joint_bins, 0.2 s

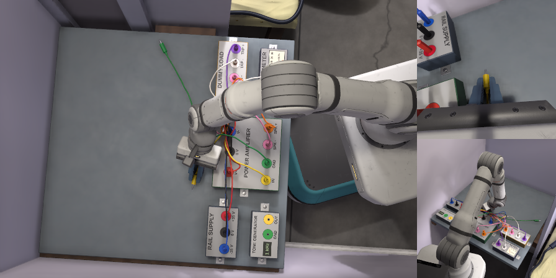R joints 15 47 114 80 40 37, 587 8 17, 30 58 -76, 84 -54 -8, 11. Torso joints 507. Base. Camera 551 51 1427, -2 -9 -100, -96 27 -1

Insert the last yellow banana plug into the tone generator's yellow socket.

127 119 133 127 127 129 0 128 128 128 128
